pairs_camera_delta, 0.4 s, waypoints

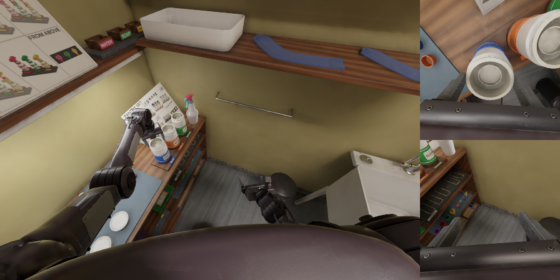R 200 195 684, -9 -25 96, 99 -10 7, 104. L -321 11 830, 0 61 79, 85 -41 31, 84. Base. Head -7 53. Camera 1649, 0 -60 -80

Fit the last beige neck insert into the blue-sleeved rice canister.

R: position x=+0 y=+0 z=+0 rotation rx=+0.0 ry=+0.1 rz=+0.0 | L: position x=+0 y=-1 z=+0 rotation rx=+0.1 ry=+0.0 rz=+0.0 grip=+13 | base forward=+0 left=+0 turn_left=+0.0
